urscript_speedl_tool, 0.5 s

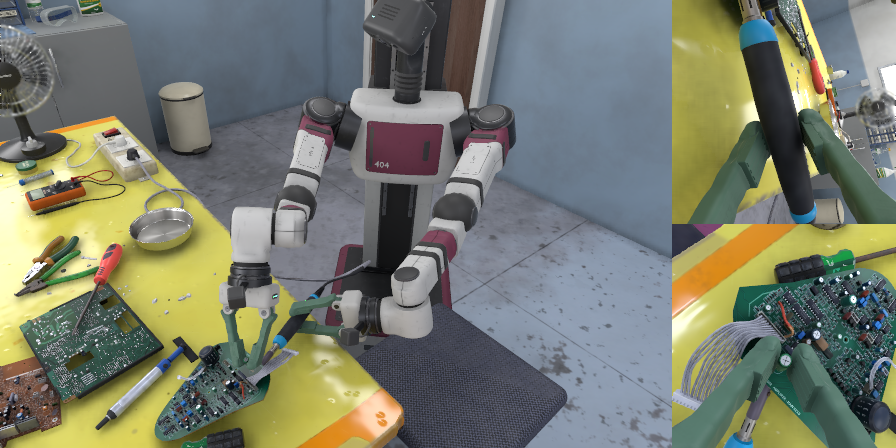R -145 613 503, -5 84 -54, -95 13 28, 8. L -70 655 632, -96 21 18, -19 -97 13, 23. Camera 703, 0 57 82, 100 1 0

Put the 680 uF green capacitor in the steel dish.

speedl(in_tool([0.007, -0.001, -0.011, 0.00, 0.00, 0.00]), a=5) # right
rq_move(244) # right
speedl(in_tool([0.000, 0.001, 0.000, 0.00, 0.00, 0.00]), a=5) # left
rq_move(255) # left
